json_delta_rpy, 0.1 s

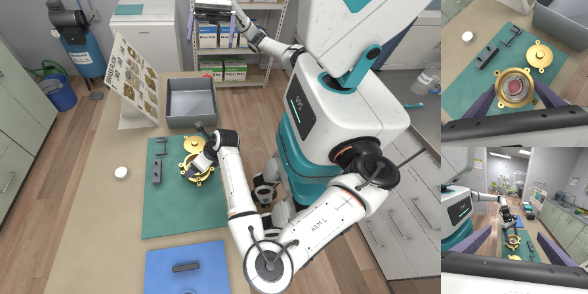R 407 -246 1287, 11 94 -33, 99 -11 1, 128. L 461 40 962, 34 -27 -90, -62 -78 0, 100. Base. Camera 419 445 1615, -6 -60 -80, -100 5 4

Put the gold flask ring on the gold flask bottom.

{"left": {"grip": 0.72}}
